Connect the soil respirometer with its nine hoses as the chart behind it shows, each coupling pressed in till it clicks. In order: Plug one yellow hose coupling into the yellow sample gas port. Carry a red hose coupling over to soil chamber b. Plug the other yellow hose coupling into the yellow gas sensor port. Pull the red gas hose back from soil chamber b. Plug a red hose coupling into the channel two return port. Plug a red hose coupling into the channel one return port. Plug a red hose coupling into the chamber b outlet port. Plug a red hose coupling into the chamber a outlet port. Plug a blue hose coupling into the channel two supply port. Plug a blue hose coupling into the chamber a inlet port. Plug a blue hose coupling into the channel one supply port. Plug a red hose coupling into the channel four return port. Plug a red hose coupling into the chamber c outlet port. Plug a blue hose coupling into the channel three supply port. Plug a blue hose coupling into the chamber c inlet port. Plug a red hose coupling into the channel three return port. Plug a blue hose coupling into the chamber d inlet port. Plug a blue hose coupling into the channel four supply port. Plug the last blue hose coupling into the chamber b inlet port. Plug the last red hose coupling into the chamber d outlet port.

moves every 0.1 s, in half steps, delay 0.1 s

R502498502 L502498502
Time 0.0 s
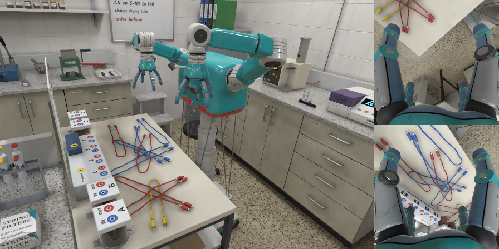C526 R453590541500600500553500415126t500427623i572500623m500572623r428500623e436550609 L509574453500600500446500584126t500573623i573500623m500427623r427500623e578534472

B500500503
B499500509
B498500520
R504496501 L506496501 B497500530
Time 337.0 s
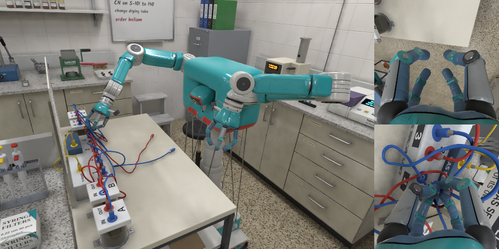C526 R395632495465572441413451492003t500498620i514500621m500515621r494500621e429563591 L529603420474595485524521595034t500524623i523500623m500476623r477500623e616553431

R493496495502500498500i469501475
R488500487i469501475e506502479
R488508485i469501475
R492516487500502500500t500520483i469501475
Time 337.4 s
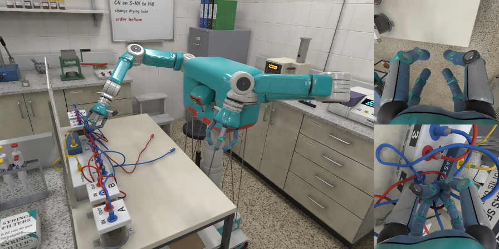C526 R394632493466573441412452491003t500498620i514500621m500515621r494500621e430564588 L529603420474595485524521595034t500524623i523500623m500476623r477500623e616553431

R495522495i469501475
R500524500500500500500t500521483m500468475
R502522504
R502516504
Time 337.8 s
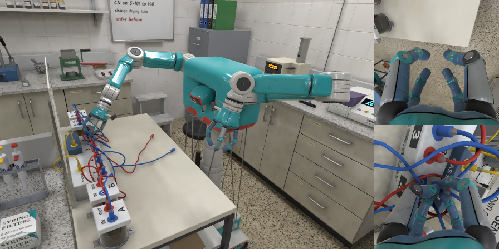C526 R393637492466573441412452492003t500498620i514500621m500515621r494500621e430568586 L529603420474595485524521595034t500524623i523500623m500476623r477500623e616553431

R505508509t500522481i467500472m500466472r535500465
R508504513t500525477i464500466m500463466r538500459
R510500517t500527473i461500461m500461461r539500453
R512498515t500528471i460500458m500460458r540500449
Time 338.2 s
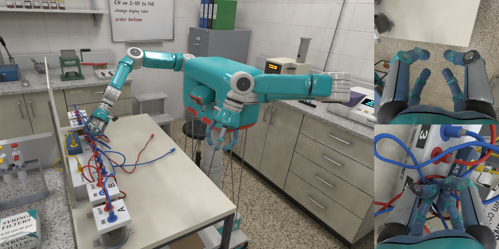C526 R395639494466573441412452492003t500498620i514500621m500515621r494500621e429568588 L529603420474595485524521595034t500524623i523500623m500476623r477500623e616553431

R509498509
Rt500526474i462500461m500461461r539500454
Rt500522480i466500470m500465470r536500463
Rt500520484i469500475m500468475r533500469
Rt500520483
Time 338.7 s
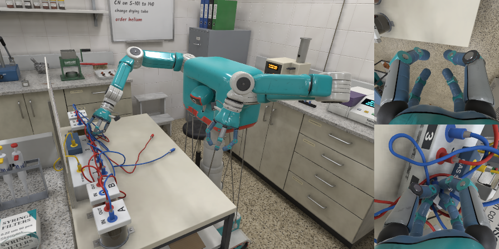C526 R396639495466573442412452492003t500498619i514500621m500515621r494500621e429567589 L529603420474595485524521595034t500524623i523500623m500476623r477500623e616553431

R498500500
R494502499
R492506497500500498500
R496508499501500496500t500522481i467500472m500466472r535500465e503504488
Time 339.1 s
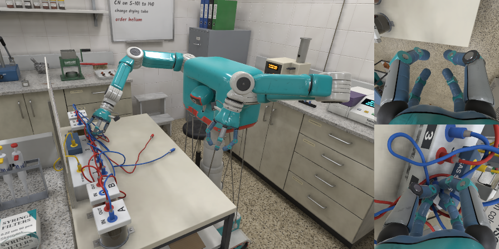C526 R395639495466573441412453492003t500498619i514500621m500515621r494500621e429568589 L529603420474595485524521595034t500524623i523500623m500476623r477500623e616553431

R500514500503500496500t500524477i464500466m500463466r538500459e503506490
R498524498503500494500t500527473i461500460m500461460r539500452e502514486
R498532500503500494500t500528471i460500457m500460457r540500449
R500540500503500494500t500528472
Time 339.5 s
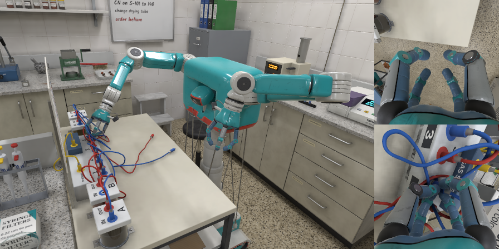C526 R394641495468575442411456492003t500498619i514500621m500515621r494500621e429568587 L530602421474595485524521595034t500524623i523500623m500476623r477500623e616554431

R500542500r540500450
hold
R500526500504500500500
R500516500502500502500
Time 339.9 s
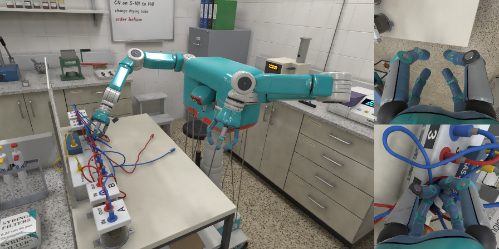C526 R395642495469575442411456492003t500498619i514500621m500515621r494500621e429569587 L530602421474595485524521595034t500524623i523500623m500476623r477500623e616554431

R500510500499500504500
R502504500497500504500
hold
hold
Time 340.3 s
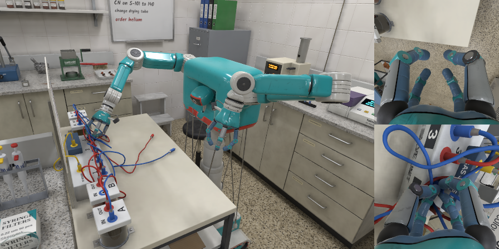C526 R395642495466574442412453492003t500498619i514500621m500515621r494500621e429569588 L529603420474595485524521595034t500524623i523500623m500476623r477500623e616554431

R500502500
R500496500
R500492500t500527472i461500458m500460458r540500451
R500490500t500518483i468500472m500467472r532500468
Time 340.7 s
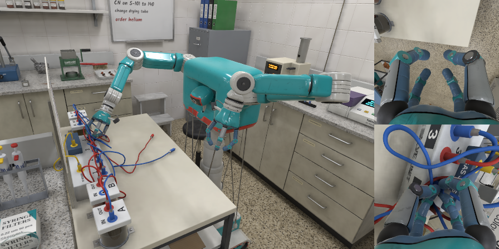C526 R395642495466574442412453491003t500498619i514500621m500515621r494500621e429568588 L529603420474595485524521595034t500524623i523500623m500476623r477500623e616554431

Rt500497498i488500493m500487493r507500492
Rt500480503i507500501m500506501r485500501
Rt500479504i511500502m500510502r481500502
Ri511500502m500510502r479500503
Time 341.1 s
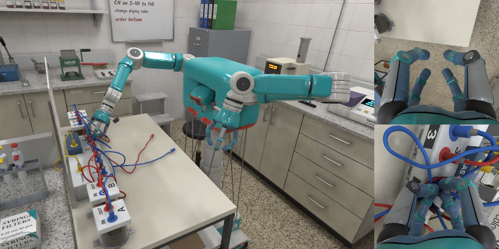C526 R395641495466574442412453492013t500490619i516500621m500517621r492500619e429568588 L529603420474595485524521595034t500524623i523500623m500476623r477500623e616554431

Rt500486504i509500502m500510502r478500505
Rt500488504i503500501r479500505
Rt500488504i499500500m500506501r479500505
R499504504t500487504r479500505
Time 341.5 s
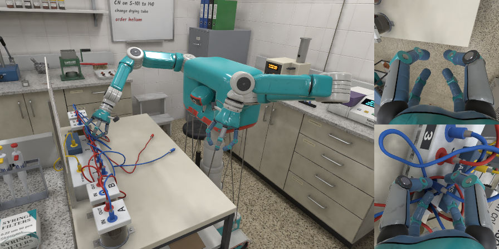C526 R395640494466573441412453492030t500482621i526500623m500525623r483500619e429568588 L529603420474595485524521595034t500524623i523500623m500476623r477500623e616554431

R499500504t500486504r478500505 L498498502
R499492506m500502501r479500505e502488500 L493500511504498498500
R499480508m500501501r481500505 L485506524507498493500
R499458512t500502500m500500501 L473514544513494488500
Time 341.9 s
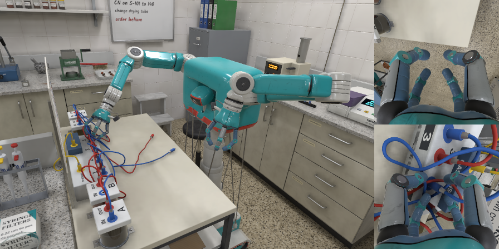C526 R395638494466573441412453492045t500469625i524500623m500527624r472500623e430565588 L529603422475596487523519595034t500524623i523500623m500476623r477500623e614553429

R504440518t500507499 L460522565520492483500
R512434529t500508498m500500499r494500501 L446528587526490479500
R521438540m500499499r506500499e504444546 L438532602529488476500
R531442553502500500500m500498499r514500498 L433536609529486474500
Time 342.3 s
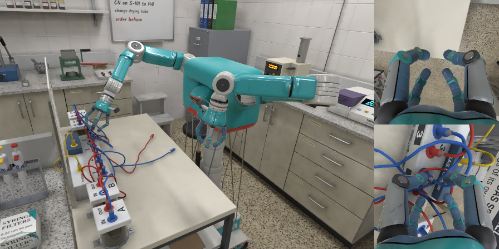C526 R397627499466573441412453492038t500475623i524500623m500526624r461500626e430556596 L519609438490599501519501598034t500524623i523500623m500476623r477500623e592554419

R536446564504500501500r514500498 L435536607529486474500
R536456566512496501500 L435536609529486472500e355518484
R534466564520494500500m500499500r505500499 L438536604527486473500
R534478566530490498500 L445534591525488471500
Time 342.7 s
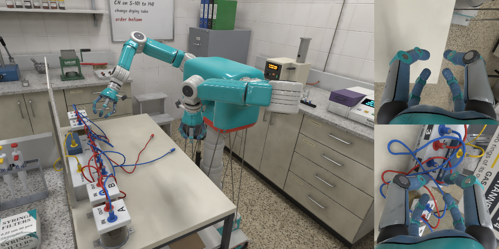C526 R404617512467577445412453488035t500476623i524500623m500524623r474500624e432545607 L506617462510597521506479598034t500524623i523500623m500476623r477500623e561558415

R535484572540486497500 L451534581527488471500
R538490580546482494500 L457536574525488471500
R543496587548480494500 L458544570525488471500
R544502597547480492500e515476526 L462552565521490473500e421552528
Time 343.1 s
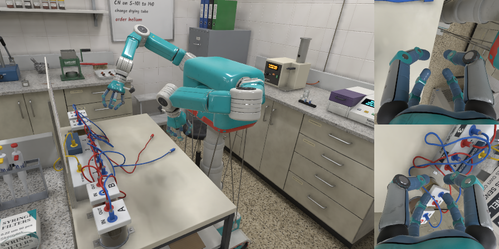C526 R412614528474590466414463466034t500476623i524500623m500524623r476500624e435539614 L496625479529587539491462592034t500524623i523500623m500476623r477500623e539569419

R547504605547482492500 L465556559517492478500
R544502597543482491500 L470558554512494484500
R536502580535484492500 L474558548507496491500
R525502555525490493500 L480546535
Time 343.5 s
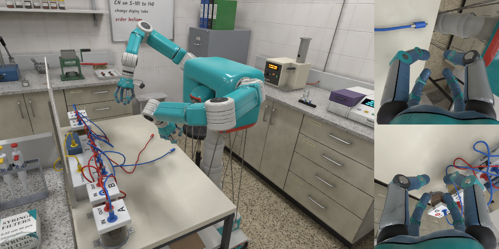C526 R422616549483598493418482445034t500476623i524500623m500524623r476500624e438535620 L489637492540577550479455587034t500524623i523500623m500476623r477500623e526580426

R516500534515494494500 L489530522
R510498515508496497500
L500500504
hold
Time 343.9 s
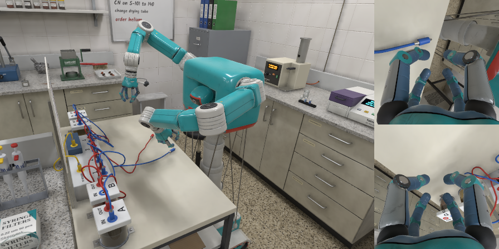C526 R425616556487599502420491440034t500476623i524500623m500524623r476500624e438535621 L487643496540576550478455586034t500524623i523500623m500476623r477500623e523583428

R500498502
R500498502 L502498502
L503506506
L503514510
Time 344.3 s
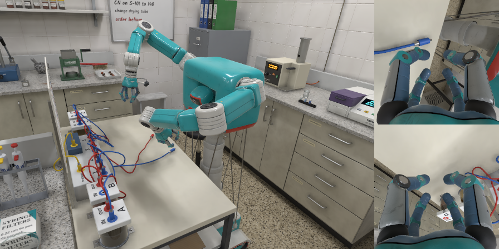C526 R425616556487599502420491440034t500476623i524500623m500524623r476500624e438535621 L487643496540577550478454586034t500524623i523500623m500476623r477500623e523583429

L504526516
L505536522
L505540522
L504540520
